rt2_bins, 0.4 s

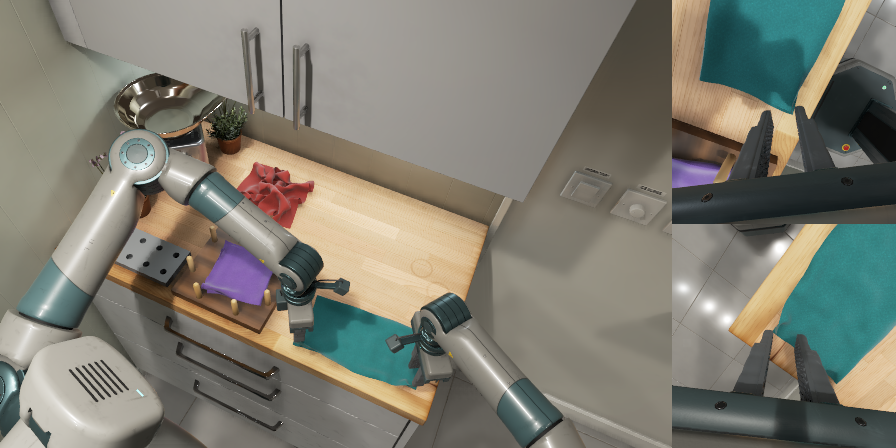R 476 -359 60, 0 0 -100, 86 51 0, 28. L 456 -86 60, 0 0 -100, -85 -53 0, 28. Base. Camera 17 -306 1092, 57 20 -79, 41 -91 6

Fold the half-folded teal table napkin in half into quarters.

0 140 129 127 129 129 179 199 139 126 126 128 127 180 199 128 128 128
